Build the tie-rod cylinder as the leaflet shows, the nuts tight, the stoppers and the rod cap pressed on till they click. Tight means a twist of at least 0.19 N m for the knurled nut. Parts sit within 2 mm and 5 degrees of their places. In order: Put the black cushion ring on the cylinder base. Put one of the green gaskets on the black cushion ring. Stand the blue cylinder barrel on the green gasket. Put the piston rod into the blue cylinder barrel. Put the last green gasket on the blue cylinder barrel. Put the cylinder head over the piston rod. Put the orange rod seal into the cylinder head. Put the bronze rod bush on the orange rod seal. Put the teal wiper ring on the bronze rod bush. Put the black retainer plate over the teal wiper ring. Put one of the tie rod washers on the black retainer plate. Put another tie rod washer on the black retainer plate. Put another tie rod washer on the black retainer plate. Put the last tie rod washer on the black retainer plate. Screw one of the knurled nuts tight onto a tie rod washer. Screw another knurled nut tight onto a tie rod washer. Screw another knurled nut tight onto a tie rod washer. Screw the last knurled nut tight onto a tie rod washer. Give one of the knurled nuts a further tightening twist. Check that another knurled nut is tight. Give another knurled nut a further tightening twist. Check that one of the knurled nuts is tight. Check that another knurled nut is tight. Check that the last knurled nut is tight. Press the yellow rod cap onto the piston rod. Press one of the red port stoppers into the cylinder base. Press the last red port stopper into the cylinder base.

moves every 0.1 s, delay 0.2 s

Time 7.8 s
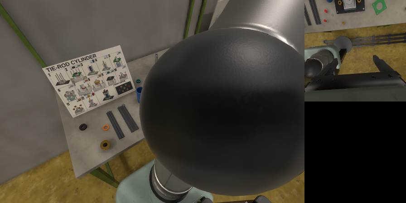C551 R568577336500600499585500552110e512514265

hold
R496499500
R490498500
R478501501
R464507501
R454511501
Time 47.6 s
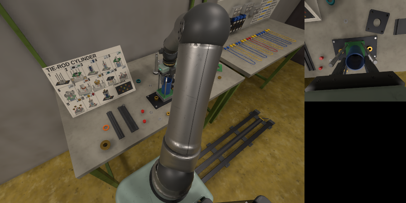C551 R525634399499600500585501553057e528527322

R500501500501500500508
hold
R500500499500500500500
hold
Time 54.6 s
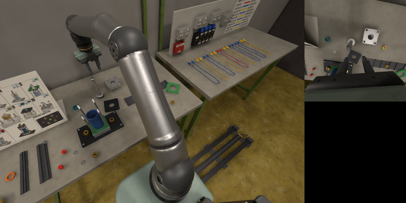C551 R423613399500600500569500573041e487542334

R494505500
hold
hold
hold
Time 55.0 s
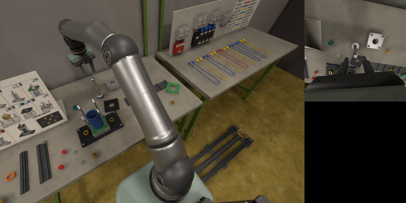C551 R416616399500600500568500573041e481547337

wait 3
R500506501
R501512501
R501519501
R500522500e502504505
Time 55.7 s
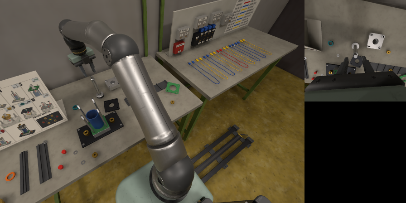C551 R416617399500600500568500573041e481548337

R500523500e502505506
R500520501
R500515500
R500510500
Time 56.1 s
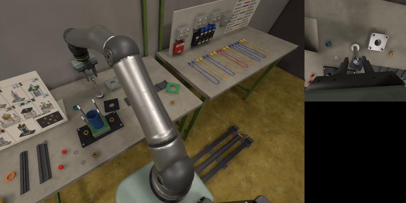C551 R416626399500600500568500573041e481549339

R501505500
R500503500
R500501500
hold
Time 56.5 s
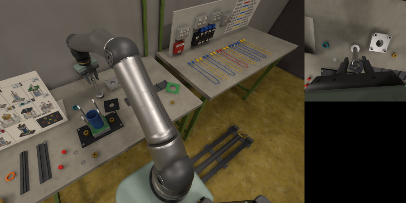C551 R416631399500600500568500573041e481551340

R500500500500500500460
hold
hold
hold
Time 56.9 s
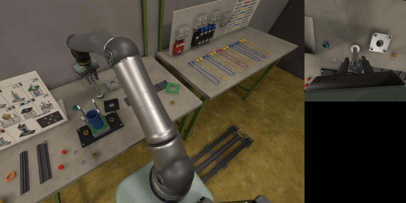C551 R416632399500600500568500573024e481551340

R500499500
R500496500
R500491500
R500481500
R500475500
R500476500
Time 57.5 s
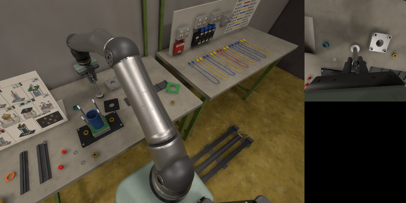C551 R416630399501600500568500573021e481550339

R500482500
R500490500
hold
hold
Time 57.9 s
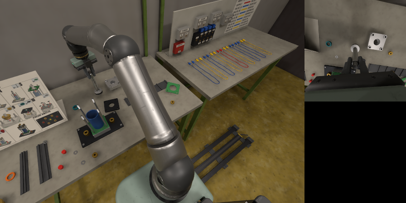C551 R416622399500600500568500573021e481548338

R500492499
R501483497
R503471490
R505463482
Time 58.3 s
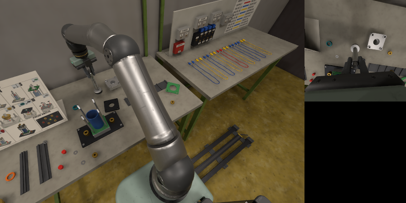C551 R416620399500600500568500573021e481548338

R506458473
R507457468
R509459464
R510461462
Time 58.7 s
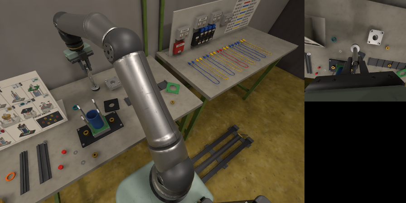C551 R418606392500600500568500573021e485540331

R510464460
R510465459
R510467457
R511470456
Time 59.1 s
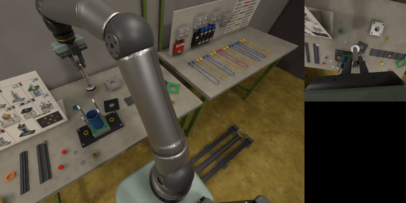C551 R422589375500600500568500573021e492528318

R511473454
R512478453501500500500
R511489456
R509501462
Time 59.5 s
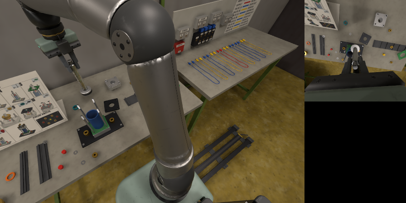C551 R426577356500600500568500573021e500520302

R505517477
R502528491
R501534499
R501533500
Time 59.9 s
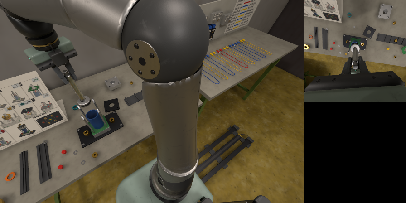C551 R430578340500600501568499573021e506516290

R501525499
R500516500
R500507500
hold
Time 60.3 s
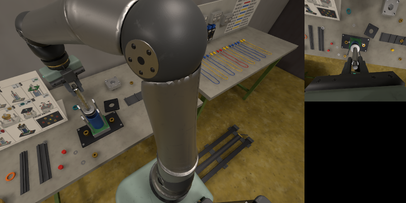C551 R430592340500600501568499573021e505516291

hold
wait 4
R501501500
R501503500
R501504500
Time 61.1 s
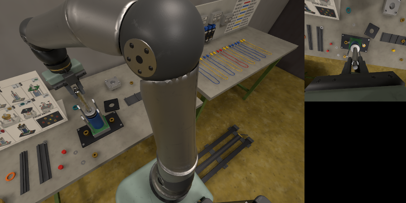C551 R430594340500600501568499573021e505516291

R500506500
R500513500
R501520500
R501524500
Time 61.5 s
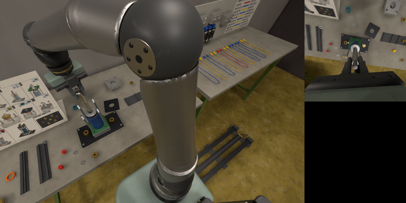C551 R430597340500600501568499573021e505516292

R500525500
R500525501
R500524500
R501517500
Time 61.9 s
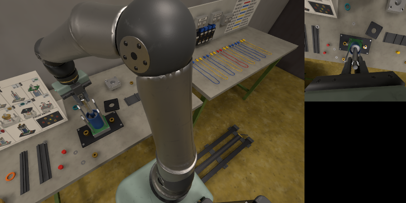C551 R431608340500600501568500573021e503517295

R501510500
R501505500
R500502501
hold
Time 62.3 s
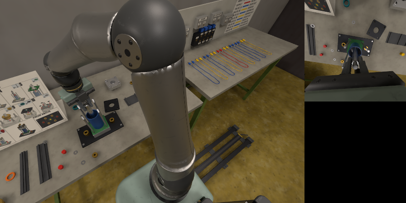C551 R431616340500600501568500573021e501518297

hold
hold
R501502500500500500514
R501502500500500500508
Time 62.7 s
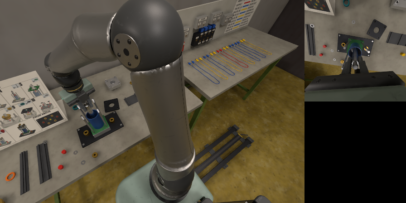C551 R430617340500600500568500573021e501518298

R500501500
hold
hold
hold
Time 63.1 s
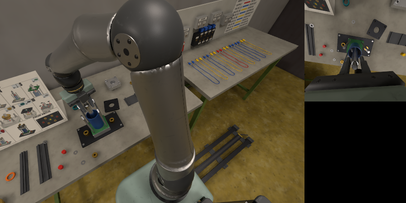C551 R431617340500600500568500573029e501518298

R500493500
R500484500
R500473500
R500465500
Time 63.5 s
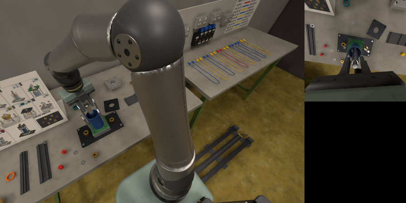C551 R431615340500600500568500573029e501518298

R502468501
R506477504
R516490514500499500500
R527501523499498499500
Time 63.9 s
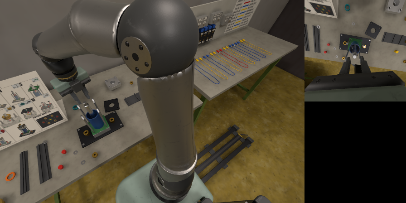C551 R431602340500600500568500573029e504517293

R536508529499497498500
R539512532498496498540
R541513532498495498540
R541515533498494497540
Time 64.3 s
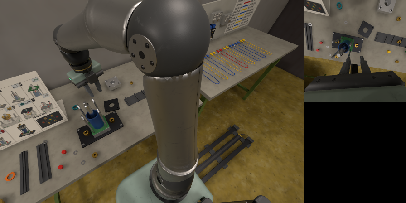C551 R444602351502600499565500576029e507516293

R541516532499494497540
R540517532499495497533e506504519
R541517532498495497500
R540517533498494497500
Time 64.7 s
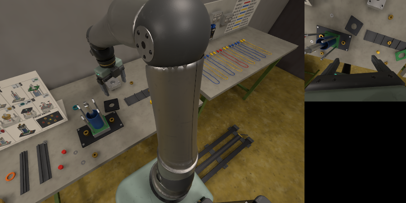C551 R462609365505600496558500581104e509517298

R540518532499494497500
R540519531499495497500
R540519531499495497500
R539519531499494497500
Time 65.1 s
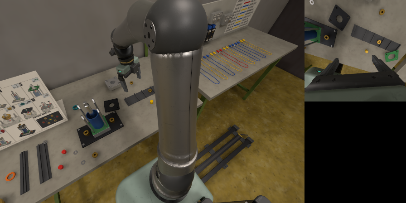C551 R480617379510599494551500586103e511520308

R540520530499494497500
R540521531499495497500
R539522530499495497500
R539523530499494497500
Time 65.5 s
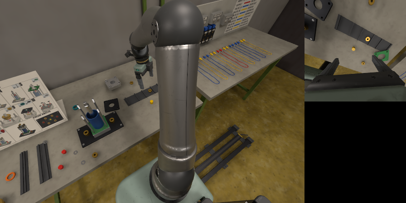C551 R498626392515599493544500590103e514525319

R539523529499494497500
R539524529500495496500
R538526528500495496500
R537528527500494497500
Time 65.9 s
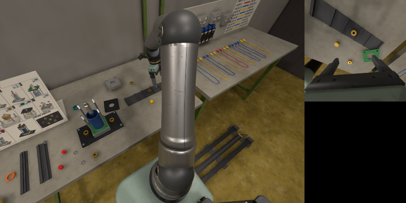C551 R515636405520598492536501593103e518532331

R534529523500495498500
R529529518500497498500
R519523511
R510516505
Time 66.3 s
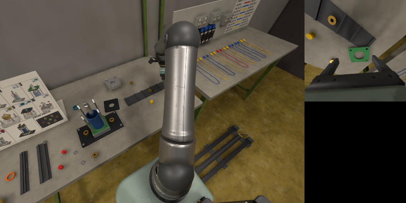C551 R531649416524597492529500596103e523542343

R503508501
hold
R500500500
hold
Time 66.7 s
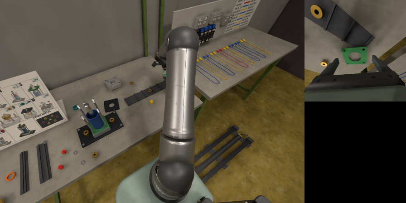C551 R535655418525597493528500596103e525547347

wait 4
R499502499501500501500
R498505498503499502500
R498507499506498503500
R498509500507498504500
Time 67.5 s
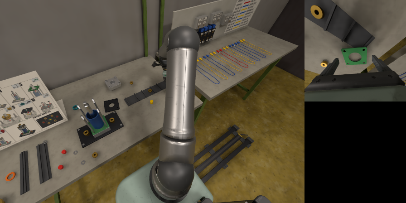C551 R535656418524597494528499596103e525547347

R499511500505499503500
R499511500503500502500
R499509500
R500507500
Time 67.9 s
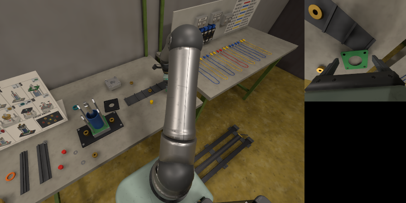C551 R534660417520598503526492596103e527545345

R500505500
R500503500
R500502500
hold
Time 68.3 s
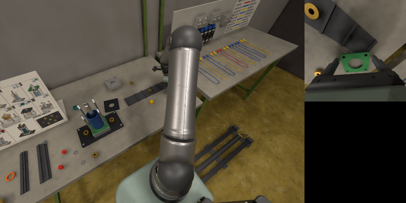C551 R534662418519598503526492596103e527546346

hold
R500500500500500500460
R500500500500500500460
R500500500500500500460
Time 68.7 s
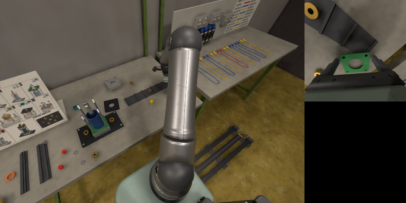C551 R534663418519598503526492596103e527546347

R500500500500500500490
R500499500500500500490
R500496500500500500490
R500491500
R500484500
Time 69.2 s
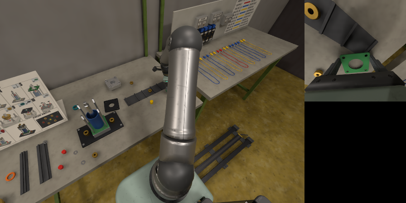C551 R534663418519598503526492596089e527546347

R500478500
R500480499e505491491
R500486500e504494493
R501493500
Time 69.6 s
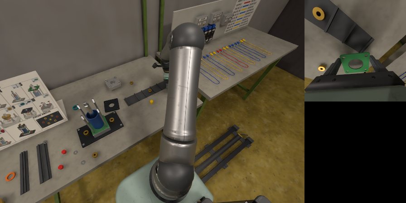C551 R534655418519598504526491596089e527543344

hold
hold
hold
R498494499
R495486497
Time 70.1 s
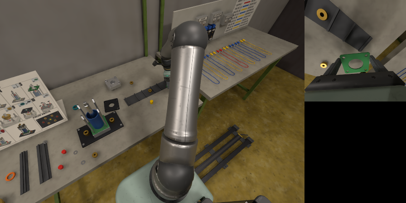C551 R534652417519598503526492596089e528542342

R486477491
R476472485
R468470479
R464471476
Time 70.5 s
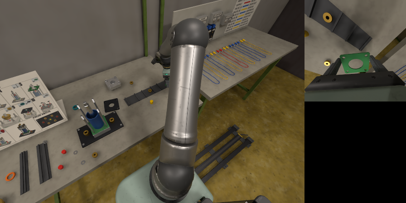C551 R531647416519598504526491596089e526538338

R462473474499502500500
R460475473499504500500
R459477473498508499500
R459478472498512499500
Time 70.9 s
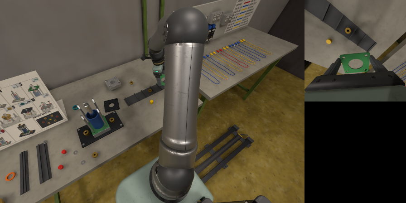C551 R516634406519598503527491596089e520529328

R459479472498514500500
R459480471497514500500
R458481471497514499500
R458481472497515499500
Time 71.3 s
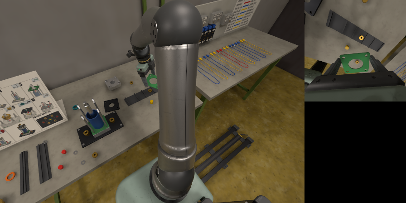C551 R498624393520598498542493590089e513524319

R458482471497515500500
R457483471497514500500
R456483470498514500500
R457484470498514500500
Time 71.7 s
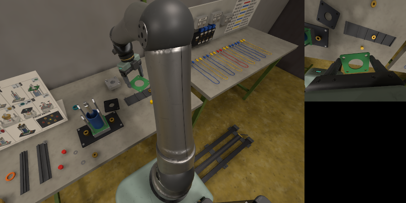C551 R479616381520597490561496579089e508523314

R457485470497514500500
R456486470497514501500
R456487470497511501500
R457488470498508501500
